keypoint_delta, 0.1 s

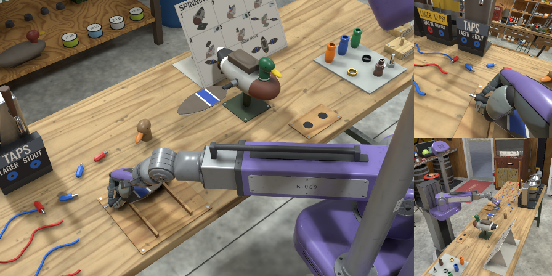R -262 1016 772, -34 90 -28, -63 1 78, 0, tips 16 38 121, 17 62 122, 6 33 81, -9 30 73, -16 31 64. Base. Camera 1043, -1 71 71, 100 1 0

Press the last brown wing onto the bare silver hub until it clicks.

R500499500503501496498501503t502519492i502482495m501499496r500499496l500499496 B500500500
